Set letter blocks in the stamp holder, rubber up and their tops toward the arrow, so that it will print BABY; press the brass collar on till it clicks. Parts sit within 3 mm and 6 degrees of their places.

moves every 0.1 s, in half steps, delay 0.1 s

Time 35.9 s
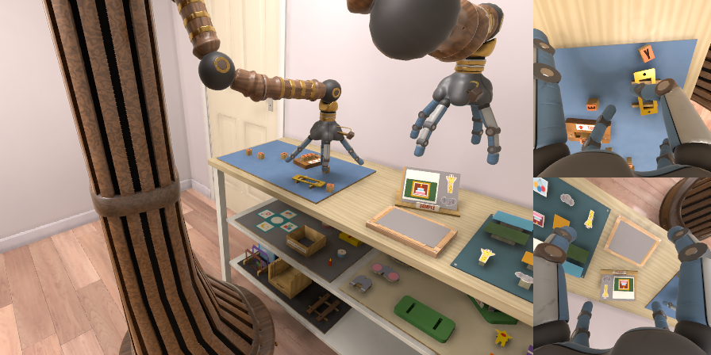C524 R614560442500600500458500591195t500390679i609500679m500609679r391500679e542490367 L552611529500600501486501401043t500531679i642500662m500469679r356500660e456519491

L504518418498534499500i504500496
L502510447498524499500i503500497
L499504474498512499500i503500497
L497500490i503500497
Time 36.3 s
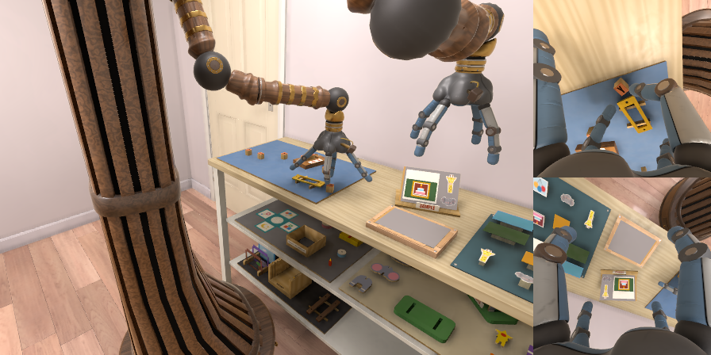C524 R615561442500600500458500591195t500390679i609500679m500609679r391500679e542490367 L554615511500600501462501408043t500531679i641500662m500469679r356500660e454519489

L497498497498502499500i503500497
Li503500497
Li506500494
L497500501t500497500m500503500r498500498
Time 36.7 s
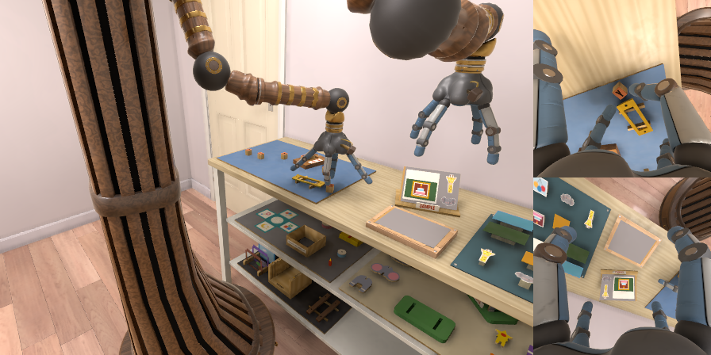C524 R614560442500600500458500591195t500390679i609500679m500609679r391500679e542490367 L554615510500600500460500408043t500531679i639500664m500469679r356500660e454519489

L501506503t500495500m500505500
L505512504499498502500
L505522504t500495500m500505500r497500497
L502530505t500495500m500505500
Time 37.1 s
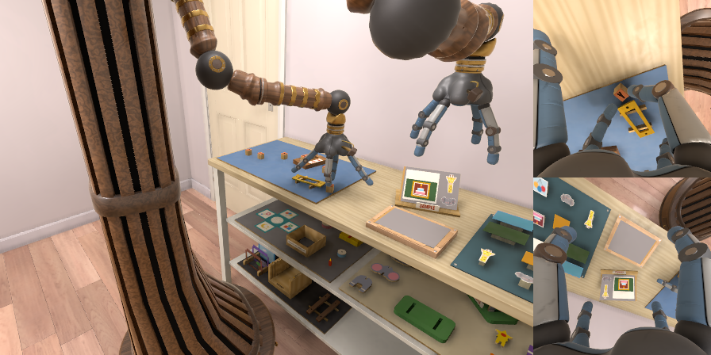C524 R614560442500600500458500591195t500390679i609500679m500609679r391500679e542490367 L555617510499600500461500408034t500527679i640500663m500473679r357500661e456518489

L500526504t500495500m500505500
L497516501t500495500m500505500
Lt500495500m500505500
L496500500t500495500m500505500
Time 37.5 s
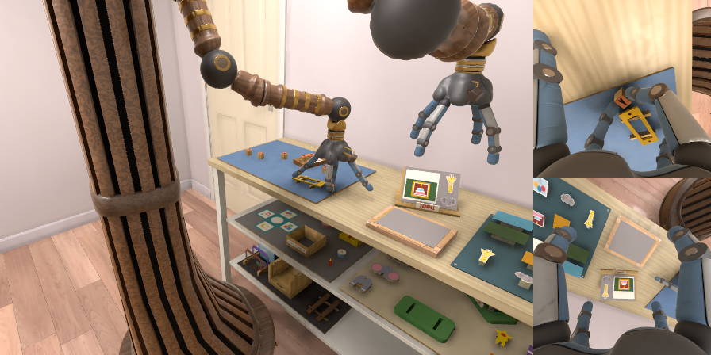C524 R615560442500600500458500591195t500390679i609500679m500609679r391500679e542490367 L555622511499600500461500408023t500521679i640500663m500478679r358500661e459518490

Lt500495500m500506500
Lt500498499m500505498
L497496501t500494495i503500497m500511493r499500499
L497492501t500489493i499500501m500517489r503500503
